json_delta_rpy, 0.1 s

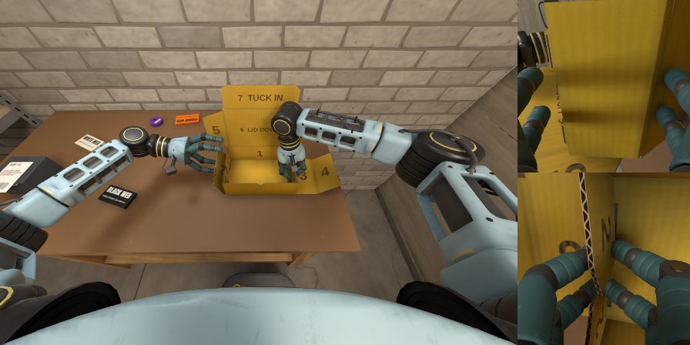R 474 -121 901, -7 -22 -97, -5 97 -22, 0, tips 19 -3 130, 19 12 132, -19 6 129, -19 -8 131. L 476 133 985, 1 -96 -30, 0 30 -96, 96, tips 19 56 131, 19 -56 131, -19 -56 131, -19 56 131. Base. Head 0 55. Camera 126 1 1402, 57 0 -82, 0 -100 0

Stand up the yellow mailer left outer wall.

{"left": {"position": {"x": -0.6, "y": -1.2, "z": -4.2}}}
